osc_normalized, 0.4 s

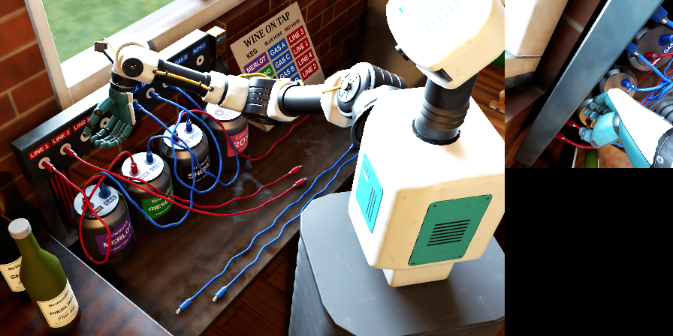R 552 -473 314, 74 53 -42, -31 -29 -91, 23, tips 15 28 124, 21 66 125, 4 66 125, -12 66 121, -28 68 109. Base. Camera 357 524 1187, -13 -68 -72, -98 18 1

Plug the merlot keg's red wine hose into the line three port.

[-0.045, 0.083, 0.105, -0.324, -0.201, 0.238, 0.53, 0.000, 0.000, 0.000, 0.000, 0.000, 0.000, 0.000, 0.000, 0.000, 0.000, 0.000, 0.000, 0.000, 0.000, 0.000, 0.000, 0.000, 0.000]
